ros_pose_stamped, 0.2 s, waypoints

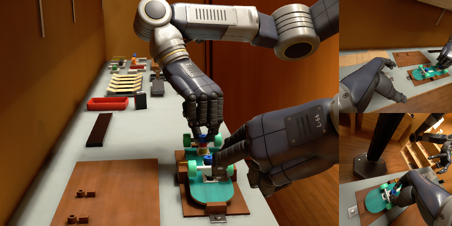R 500 -163 62, 0 -1 -100, -76 65 0, 5, tips 15 33 124, 16 61 125, 7 44 73, -10 40 64, -21 39 58. L 411 154 121, 10 -70 -71, -99 -14 0, 92, tips 15 7 124, 24 -100 125, 7 -100 126, -10 -40 66, -22 -39 59. Base. Camera 466 702 331, 11 -96 -26, -99 -10 -3
right_pose: {position: {x: 0.4997, y: -0.1633, z: 0.0616}, orientation: {x: 0.416, y: -0.909, z: 0.003, w: 0.003}}
right_gripper: {position: 0.0046}
right_thumb: {thumb_x: 0.0148, thumb_y: 0.0330, thumb_z: 0.1240}
right_index: {index_x: 0.0155, index_y: 0.0610, index_z: 0.1246}
right_middle: {middle_x: 0.0065, middle_y: 0.0441, middle_z: 0.0729}
right_ring: {ring_x: -0.0097, ring_y: 0.0404, ring_z: 0.0641}
right_little: {little_x: -0.0212, little_y: 0.0388, little_z: 0.0581}
left_pose: {position: {x: 0.4114, y: 0.1542, z: 0.1206}, orientation: {x: 0.697, y: -0.606, z: 0.289, w: 0.251}}
left_gripper: {position: 0.0921}
left_thumb: {thumb_x: 0.0148, thumb_y: 0.0069, thumb_z: 0.1242}
left_index: {index_x: 0.0241, index_y: -0.1005, index_z: 0.1253}
left_middle: {middle_x: 0.0066, middle_y: -0.1000, middle_z: 0.1255}
left_ring: {ring_x: -0.0101, ring_y: -0.0401, ring_z: 0.0661}
left_little: {little_x: -0.0217, little_y: -0.0393, little_z: 0.0591}
base: {forward: 0.0000, left: 0.0000, turn_left: 0.000}

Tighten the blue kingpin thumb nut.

right_pose: {position: {x: 0.4991, y: -0.1631, z: 0.0613}, orientation: {x: 0.204, y: -0.979, z: 0.002, w: 0.001}}
right_gripper: {position: 0.0000}
right_thumb: {thumb_x: 0.0159, thumb_y: 0.0457, thumb_z: 0.1201}
right_index: {index_x: 0.0175, index_y: 0.0491, index_z: 0.1210}
right_middle: {middle_x: 0.0065, middle_y: 0.0441, middle_z: 0.0700}
right_ring: {ring_x: -0.0097, ring_y: 0.0404, ring_z: 0.0612}
right_little: {little_x: -0.0201, little_y: 0.0393, little_z: 0.0557}
left_pose: {position: {x: 0.4112, y: 0.1540, z: 0.1208}, orientation: {x: 0.697, y: -0.606, z: 0.289, w: 0.251}}
left_gripper: {position: 0.0925}
left_thumb: {thumb_x: 0.0150, thumb_y: 0.0072, thumb_z: 0.1241}
left_index: {index_x: 0.0240, index_y: -0.1008, index_z: 0.1252}
left_ring: {ring_x: -0.0102, ring_y: -0.0400, ring_z: 0.0661}
left_little: {little_x: -0.0215, little_y: -0.0393, little_z: 0.0592}
